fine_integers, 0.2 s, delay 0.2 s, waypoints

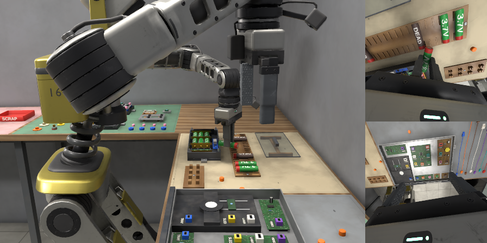R 330 -399 315, 0 0 -100, 0 -100 0, 110. L 392 124 68, 0 0 -100, -58 -82 0, 17. Base. Camera 177 -937 449, 6 96 -27, 100 -7 -3
32989,-39908,31500,-31409,6,9,11000,39178,12400,6843,-29937,9488,-29,1683,0,0,0

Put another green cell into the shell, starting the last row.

32933,-39980,31510,-31415,4,-1,11000,33474,16812,6843,-25583,18281,25,0,-20,-2,3
